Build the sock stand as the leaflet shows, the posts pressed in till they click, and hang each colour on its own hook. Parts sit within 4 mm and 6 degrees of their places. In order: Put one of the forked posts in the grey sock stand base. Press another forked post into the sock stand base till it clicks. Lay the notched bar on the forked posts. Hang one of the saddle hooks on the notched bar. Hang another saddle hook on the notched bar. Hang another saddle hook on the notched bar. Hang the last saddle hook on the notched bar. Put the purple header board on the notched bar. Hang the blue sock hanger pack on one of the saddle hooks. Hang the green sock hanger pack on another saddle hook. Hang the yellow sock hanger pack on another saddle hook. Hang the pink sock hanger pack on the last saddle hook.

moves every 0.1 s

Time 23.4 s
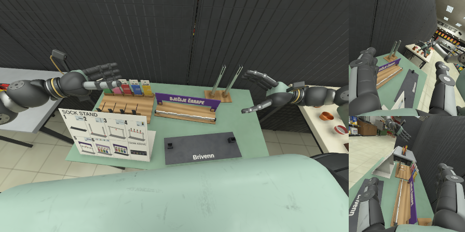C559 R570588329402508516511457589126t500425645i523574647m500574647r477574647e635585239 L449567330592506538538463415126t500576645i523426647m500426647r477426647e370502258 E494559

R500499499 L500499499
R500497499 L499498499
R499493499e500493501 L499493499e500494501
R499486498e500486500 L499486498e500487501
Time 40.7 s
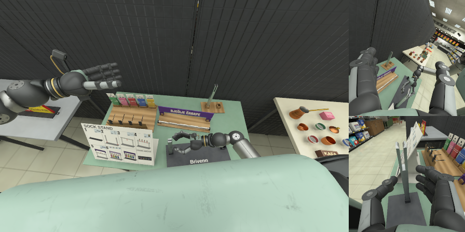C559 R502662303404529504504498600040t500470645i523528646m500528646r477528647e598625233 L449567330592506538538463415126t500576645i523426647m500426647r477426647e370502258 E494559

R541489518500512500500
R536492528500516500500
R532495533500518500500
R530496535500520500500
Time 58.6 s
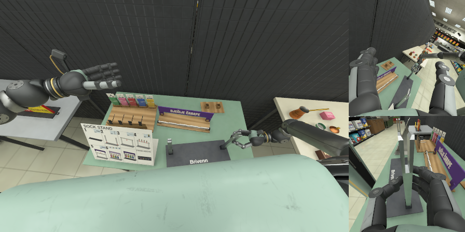C559 R586668309404528503502496600011t500486643i523515646m500515646r477514647e633585262 L449567329592507538538463415126t500576645i523426647m500426647r477426647e370502257 E494559

hold
R499499499
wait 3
Rt500531482i500482492m500482492r500480491
Rt500516493i500491497m500491497r500490497
Rt500499500i500500501m500500501r500499500
Ri500501500m500501500r500501500
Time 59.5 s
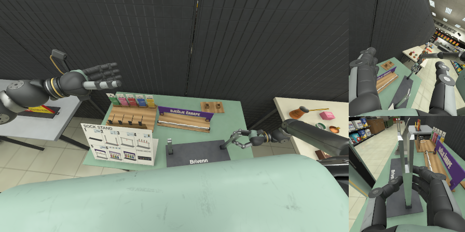C559 R586668309404528503502496600015t500483644i523516647m500516647r477516647e632585263 L449567330592507538538463415126t500576645i523426647m500426647r477426647e370502257 E494559

R499499498
Rt500500499i500501499m500501499r500501499
Rt500499499i500501499m500501499r500501499
Rt500495500i500505500m500505500r500505500
Rt500488501i500510500m500510500r500511500
Rt500488501i500511500m500510500r500511500
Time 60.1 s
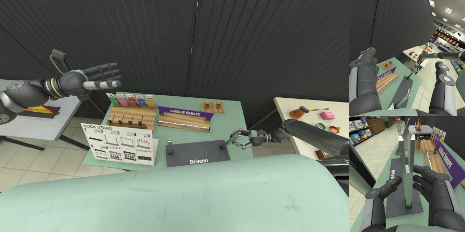C559 R586668309404528503501496600028t500477644i523523647m500523646r477523647e633585263 L449567330592507539538463415126t500576645i523426647m500426647r477426647e370502257 E494559

Rt500491501i500507500m500507500
Rr500503500
hold
R507496500
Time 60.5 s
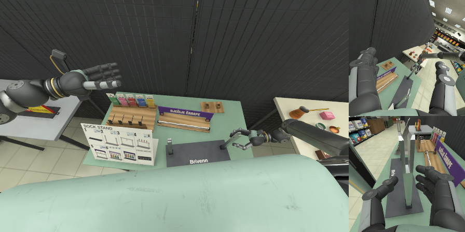C559 R586668309404528502501496600039t500471644i523528647m500528646r477528647e633585263 L449567330592507538538463415126t500576645i523426647m500426647r477426647e370502258 E494559

R519491500
R531487503501501498500
R537486505501501495500
R528490509501500492500
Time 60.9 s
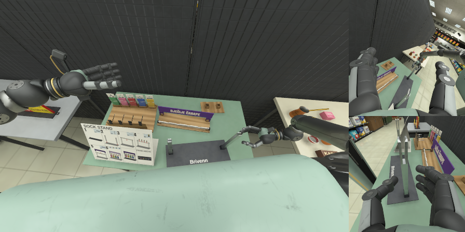C559 R600664311406533504502495600039t500471644i523528647m500528646r477528647e634578268 L449567330592507539538463415126t500576645i523426647m500426647r477426647e370502257 E494559

R509498515501500490500e504489494
R495503518501501488500
R489505521501501486500
R483508524501501484500
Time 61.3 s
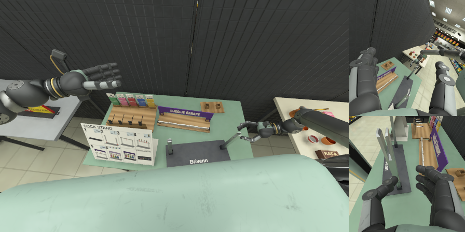C559 R598666320414550505501493600039t500471644i523528647m500528646r477528647e636575264 L449567330592507538538463415126t500576645i523426647m500426647r477426647e370502258 E494559

R478509526502501482500
R476510526502502481500
R476510525502502482500
R475511524502502483500
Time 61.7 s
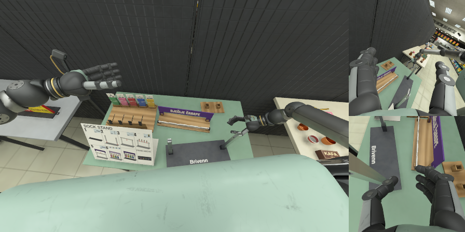C559 R588671331430571508501491600039t500471644i523528647m500528646r477528647e637575262 L449567330592507538538463415126t500576645i523426647m500426647r477426647e370502258 E494559

R474511525502502482500
R474512526502501482500
R476511525501501484500
R481509522501501488500
